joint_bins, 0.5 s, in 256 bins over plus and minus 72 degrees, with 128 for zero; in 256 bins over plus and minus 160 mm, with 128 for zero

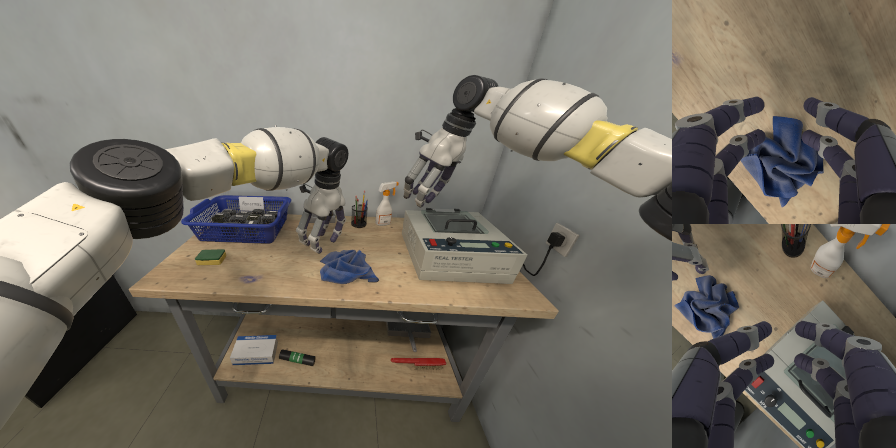R joints 108 31 -87 59 -79 91 -101, 936 -326 261, 23 21 -95, 67 -75 0, 35, tips 29 -30 235, 29 30 234, -29 30 234, -29 -30 234. L joints 110 -2 -115 48 -69 86 8, 907 43 91, 12 12 -98, 80 -60 2, 60, tips 30 43 235, 29 -43 235, -29 -44 234, -29 44 234. Torso joints 565. Camera 161 -2 558, 88 -2 -47, -2 -100 0

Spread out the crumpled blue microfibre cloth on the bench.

128 128 128 128 128 128 128 45 128 128 128 128 128 128 128 128 128 128 128 128 124 130 126 134 126 121 125 54 128 126 128 128 130 128 128 130 128 128 126 128 128
